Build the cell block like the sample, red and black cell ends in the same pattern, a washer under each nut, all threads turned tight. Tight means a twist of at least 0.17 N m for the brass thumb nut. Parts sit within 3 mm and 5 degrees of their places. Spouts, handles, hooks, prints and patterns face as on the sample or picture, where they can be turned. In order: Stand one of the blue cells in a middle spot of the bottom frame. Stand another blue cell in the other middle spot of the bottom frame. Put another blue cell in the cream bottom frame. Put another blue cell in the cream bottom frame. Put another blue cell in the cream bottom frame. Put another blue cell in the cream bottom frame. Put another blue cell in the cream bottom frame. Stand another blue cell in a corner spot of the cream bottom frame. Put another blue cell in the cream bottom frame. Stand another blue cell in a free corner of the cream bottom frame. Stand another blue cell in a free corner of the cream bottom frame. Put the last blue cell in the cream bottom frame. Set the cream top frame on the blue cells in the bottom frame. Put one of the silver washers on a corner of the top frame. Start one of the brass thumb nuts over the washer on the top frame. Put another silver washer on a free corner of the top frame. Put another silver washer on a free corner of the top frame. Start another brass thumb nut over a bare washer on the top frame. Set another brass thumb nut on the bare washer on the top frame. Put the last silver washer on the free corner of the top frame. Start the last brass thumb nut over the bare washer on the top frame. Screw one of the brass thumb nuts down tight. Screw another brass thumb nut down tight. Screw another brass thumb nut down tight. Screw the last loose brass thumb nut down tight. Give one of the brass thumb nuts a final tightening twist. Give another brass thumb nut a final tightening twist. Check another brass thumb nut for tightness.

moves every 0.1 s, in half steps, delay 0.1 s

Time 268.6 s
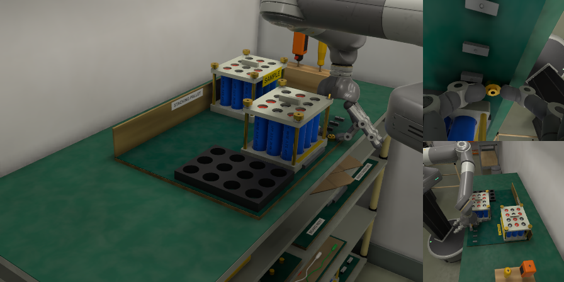C527 R587651556495598479590496458019t500477657i530621660m500519660r470623658e539545495

Rt500504499i500492506m500494498r500492506
Rt500504499i500494505r500492506
Ri500497502r500492506
Rm500494498r500492505
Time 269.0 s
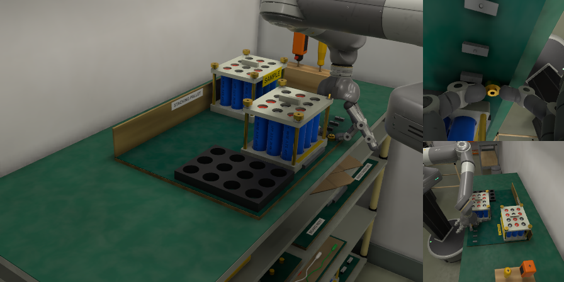C527 R587651556495598479590496458018t500477657i530609669m500518660r470614666e539545495

R500500500i500498501r500492505
R500494500i500497502r500492505
R500488500i500496502m500493497r500492505
R500478500
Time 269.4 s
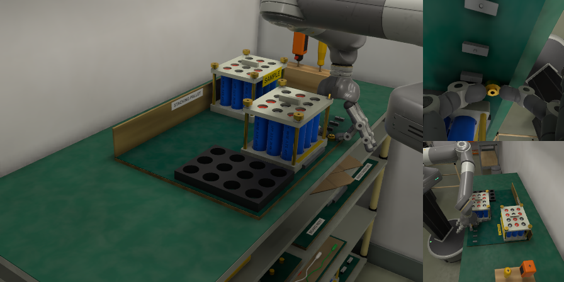C527 R587650556495598479590496458017t500477658i530607671m500518660r470605672e539544495

R500470500
R500462500t500505498i500496502e500474496
R500452500i500495503r500499500e500472493
R500438500e502456492
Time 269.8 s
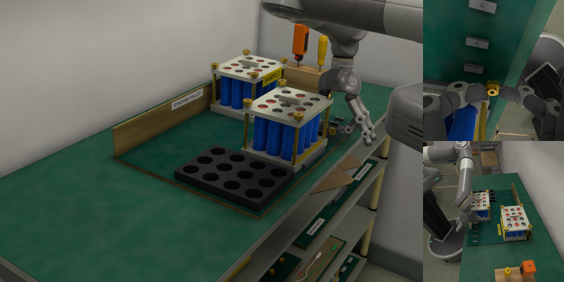C527 R587643556495598480590496458017t500477658i530603673m500518660r470600675e539539494

R500424500e504442489
R500410500r500497501e509436489
R499400502500498500500e510430483
R494398499500488500500e509426473
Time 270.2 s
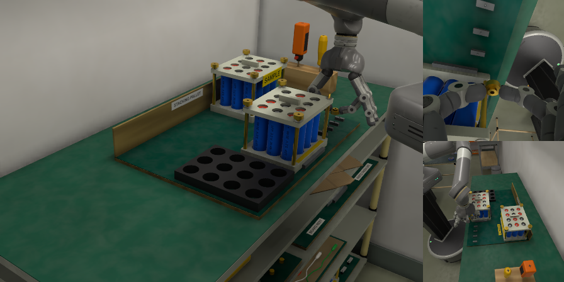C527 R587625556495598480590496458017t500478658i530599675m500518660r470598675e540525490

R487402499503472499500r500497501e509426461
R475424499508448498500e504438446
R464450497513428498500e499450432
R458472496516420500500e500458430
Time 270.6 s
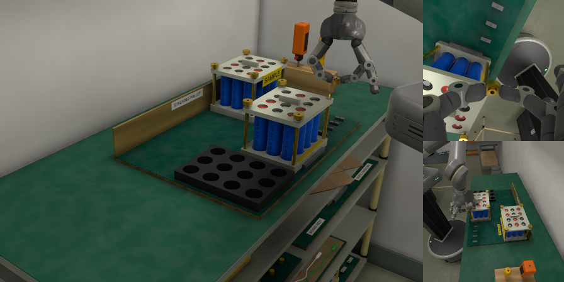C527 R583607556501599484599497485017t500478658i530599675m500518660r470594676e541511479

R461482495515418502500e505460438
R463490496514418504500
R463496496514418508500
R463500496513420510500
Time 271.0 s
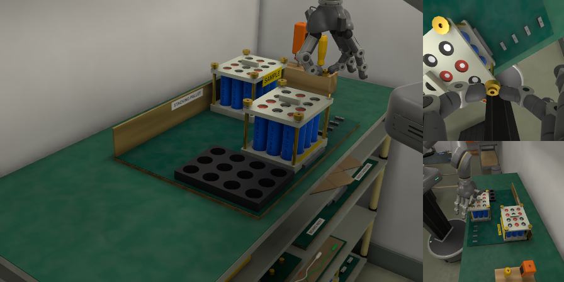C527 R575603555504600498589498546017t500478658i530599675m500518660r470594676e544501467

R464500497512420512500e532444482
R464498497511418513500e540442498
R463498499507418516500e550438514
R466500498504420516500e556442531
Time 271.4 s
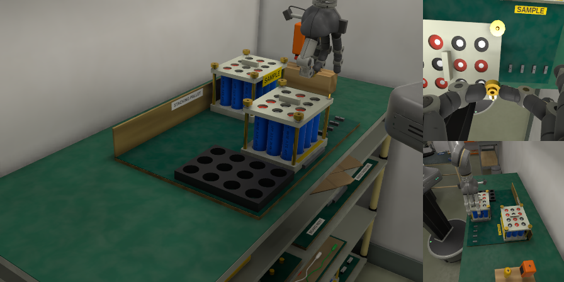C527 R566603555493600505544499590017t500478658i530599675m500518660r470594676e553488466

R465500500502420515500e556450543
R464498502500418516500e552460554
R464498502497418517500e547474563
R466500503491422523500e543486577
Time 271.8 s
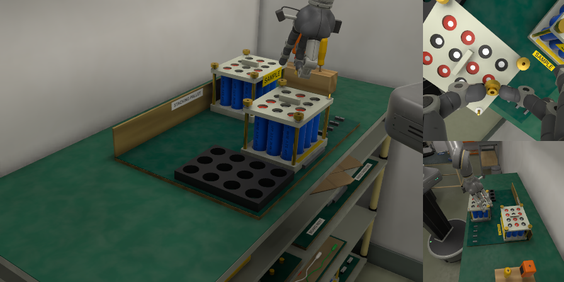C527 R558603554480598497483499599017t500478658i530599675m500518660r470594676e564479477

R467502501486426527500e537504587
R471504501481436533500e525524594
R476508502475448534500e523538602
R479510504469456533500e528550610
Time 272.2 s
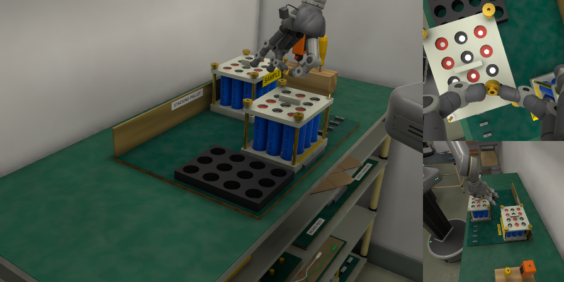C527 R550604554467590472435500576017t500478658i530599675m500518660r470594676e570483497

R480512502462460533500e531568616
R480512502457462533500
R480514502452464530500m500494498
R481518500449466528500
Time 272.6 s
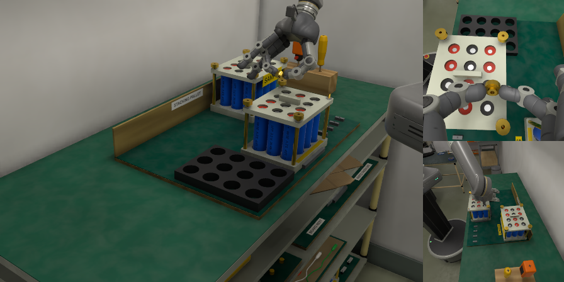C527 R545605554462569438415500552017t500478658i530599675m500518660r470594676e578500522

R484526500457474521500
R488534500468482514500
R494534499482490508500
R498532499
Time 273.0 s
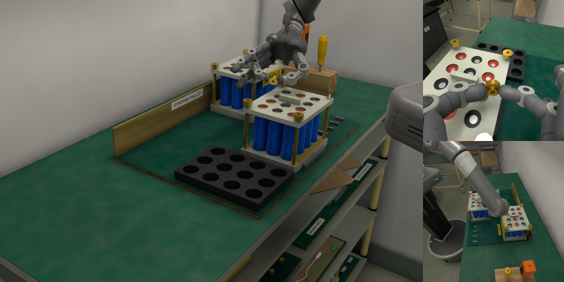C527 R542610553468544416406500535017t500478658i530599675m500518660r470594676e584521537

R499522497
R499516497
hold
R502504501
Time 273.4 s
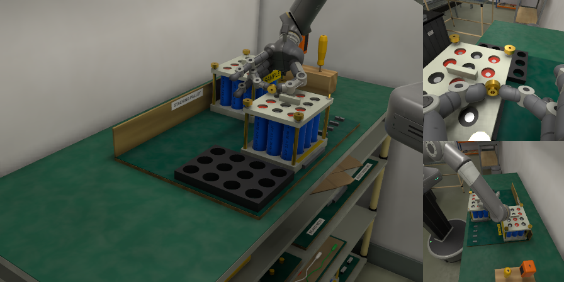C527 R542615553468542415406500535017t500478658i530599675m500518660r470594676e584524538

hold
hold
hold
Rt500504498m500495498
Rt500501499m500498499
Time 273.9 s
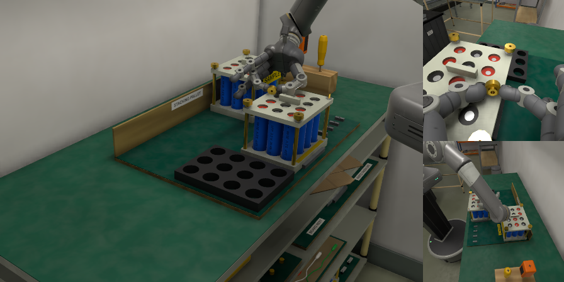C527 R542615553468542415406500535017t500478658i530599675m500518660r470594676e584524538

Rt500499500m500501500
Rt500498500m500502500
Rt500496500m500503500
Rt500495500m500504499
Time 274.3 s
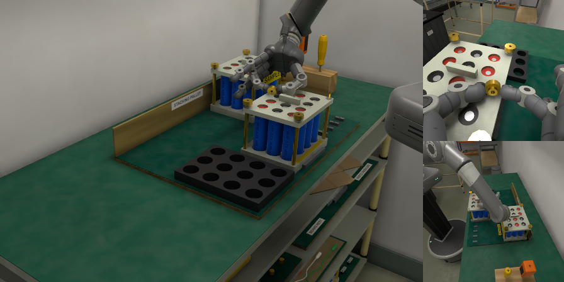C527 R542615553468542415406500535020t500477658i530599675m500520661r470594676e584524538

Rt500494500i500512492m500507499r500514493
Rt500496500i500519488r500517491
Ri500519487m500504500r500521488
Ri500514490r500518488
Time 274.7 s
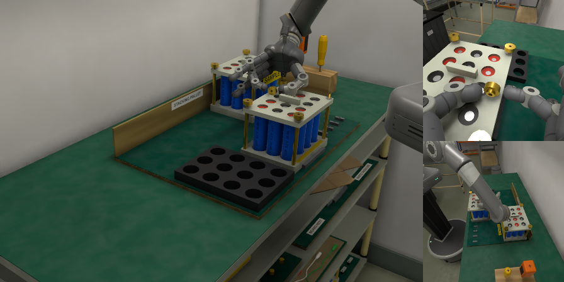C527 R542615553468542415406500535031t500472658i530608670m500525660r470604672e584524538

Rr500514490
Rr500508493
Ri500505496r500504496
Ri500505496r500504496
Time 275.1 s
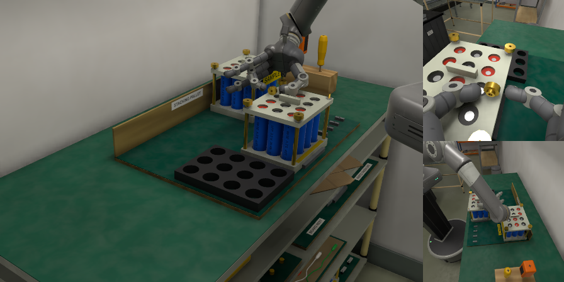C527 R542615553468542415406500535033t500470658i530620661m500527660r470621660e584524538

Rr500503497
hold
hold
R498500492515502495500i500502498r500503497e472462472
R495498485530506488500r500503497
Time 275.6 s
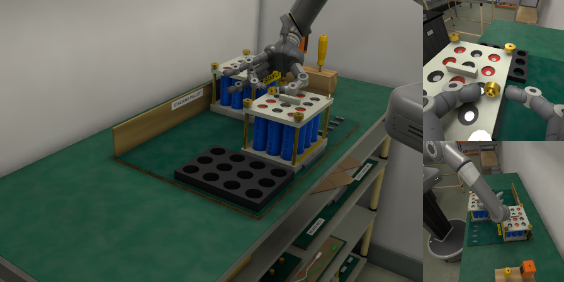C527 R542616553468543416406500535033t500470658i530623659m500527660r470619662e582521535

R494494487546510481500
R499498495557512475500i500503497r500503497
R502498501559512472500r500503497e438404382
R500498500557510471500r500503497
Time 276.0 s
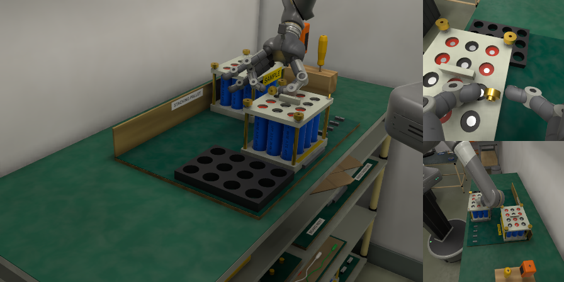C527 R542616552471574439410500543033t500470658i530623659m500527660r470617663e569500515

R498498499556504473500
R500498500556500473500r500505496e466442382
R503500499557500471500r500506495e484444390
R501500498558500469500e493450398
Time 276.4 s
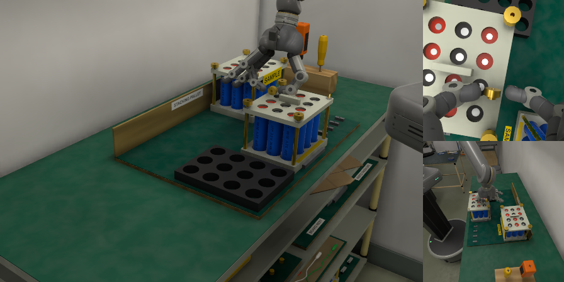C527 R542616553487596476412500547033t500470658i530622659m500527660r470617664e562486490

R498500499556498468500r500505496e488466400
R497500498556498468500r500505496e474488399
R497502498556498468500r500505496e458512391
R497502498555498470500r500504497e444538383
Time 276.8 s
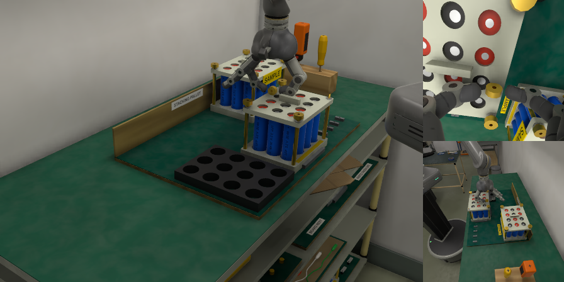C527 R543616553509598517412500547033t500470658i530622659m500527660r470622660e558483469

R498502499552498471500e435564375
R497500501545498475500
R497500501537498480500t500504500i500502498m500496500
R497502501522498487500t500505500m500495500
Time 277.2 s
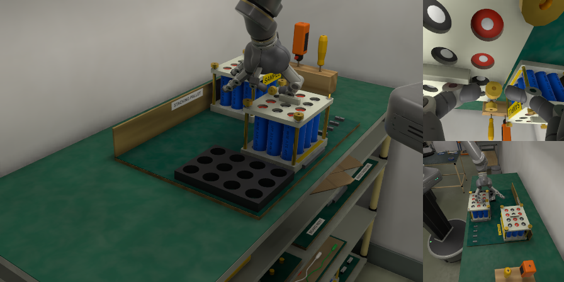C527 R543616554525583549412499547033t500470658i530622659m500527660r470624658e546497445

R500504500509498493500
Rt500504500m500495500
R502502501m500495500
Rt500503500m500495500
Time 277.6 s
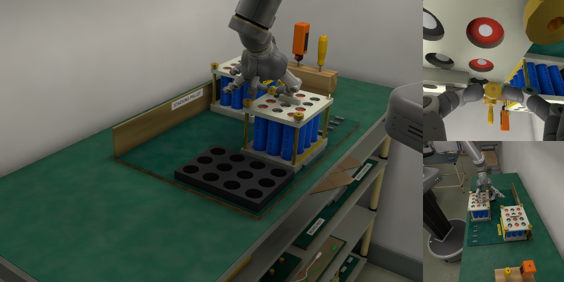C527 R543616554528579555411500546023t500475658i530621660m500521660r470624658e544500441

Rt500503500m500499500
Rt500501499m500497498r500500499
Rt500503497i500499501m500493496r500497503
Rt500505496i500495504m500488494r500493506
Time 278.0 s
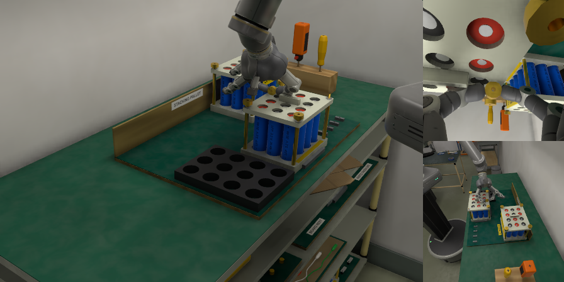C527 R543616554528579555411500546019t500476658i530621660m500519659r470621660e544501441

Rt500505497i500492506m500490495r500492507
Rt500507498i500491507m500489496r500491507
R500496500i500492506r500492506
R500492500497500501500i500492505r500495503
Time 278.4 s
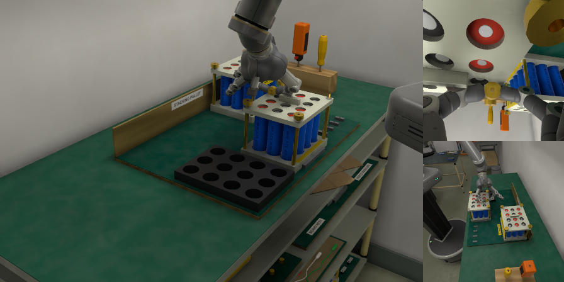C527 R543616554528579555411500546017t500477657i530612667m500518659r470611668e544500441

R502492501486498508500i500496503r500497502
R502494501473498514500i500497502m500489495
R502496504461496519500i500496502e558418609
R501498503452496522500i500499501e566428621
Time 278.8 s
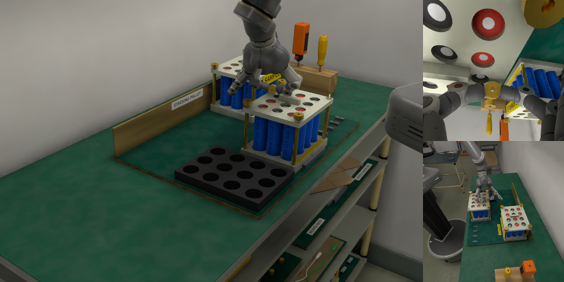C527 R543615554521589540410501544017t500477657i530607671m500518660r470606672e552488456

R499498502448496525500i500499500e563448621
R500498504447496527500i500498501e552472612
R500498504447496527500i500498501e536496603
R499498502445494526500i500496502e521518598
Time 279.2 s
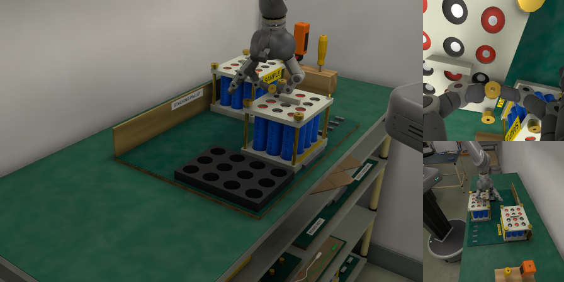C527 R543615554503600504409501541017t500477658i530604672m500518660r470606672e562481480

R497498501444494527500e518532604
R498500503442496526500
R500502504442496524500i500497501r500502499
R502502504439496524500
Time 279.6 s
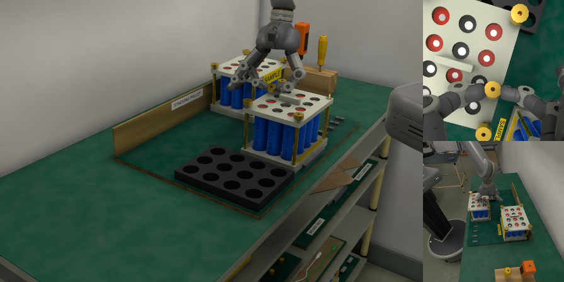C527 R542615553486592463407501537017t500477658i530601674m500518660r470606672e567490503

R499500502438496526500i500497501
R501500503446496521500i500496502
R502502501458498517500
R498504499473500510500
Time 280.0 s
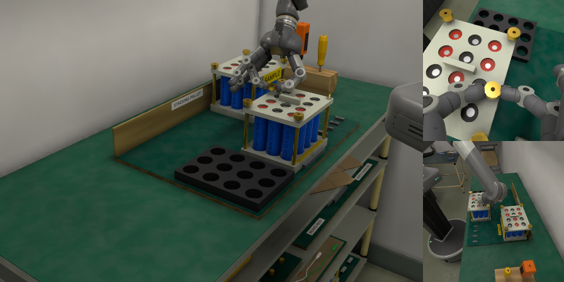C527 R542614553476568431406500533017t500477658i530596676m500518660r470608671e576506525

R498508499488500505500
R499508497
R501508498t500505497i500499500m500491495
Rt500502499m500496498
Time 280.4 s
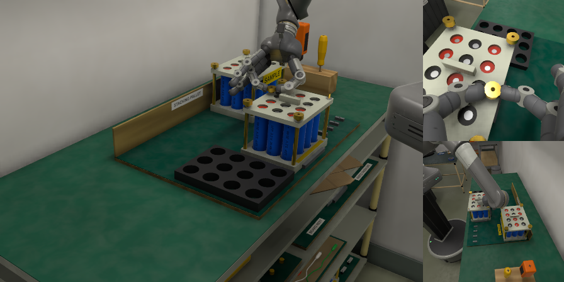C527 R541616553475564428406500533017t500477657i530595676m500518660r470608671e577510528

Rt500499500i500501500m500501500
Rt500498500i500501500m500502500
Rt500497500m500503500
Rt500496500m500503500
